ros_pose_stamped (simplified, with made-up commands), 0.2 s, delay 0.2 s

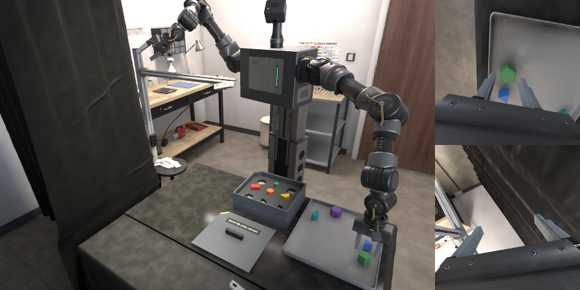R 528 -471 657, 60 -62 -50, 80 44 41, 110. L 378 683 64, 0 0 -100, 16 -99 0, 49. Base. Camera 1201 874 815, -58 -69 -43, -75 66 -4
right_pose: {position: {x: 0.5282, y: -0.4710, z: 0.6571}, orientation: {x: 0.522, y: 0.690, z: -0.078, w: 0.494}}
right_gripper: {position: 0.1100}
left_pose: {position: {x: 0.3778, y: 0.6830, z: 0.0636}, orientation: {x: 0.997, y: 0.082, z: 0.000, w: 0.002}}
left_gripper: {position: 0.0488}
base: {forward: 0.0000, left: 0.0000, turn_left: 0.000}

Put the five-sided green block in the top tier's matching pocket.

right_pose: {position: {x: 0.5282, y: -0.4711, z: 0.6570}, orientation: {x: 0.522, y: 0.690, z: -0.078, w: 0.494}}
left_pose: {position: {x: 0.3783, y: 0.6832, z: 0.0411}, orientation: {x: 0.997, y: 0.082, z: 0.000, w: 0.002}}
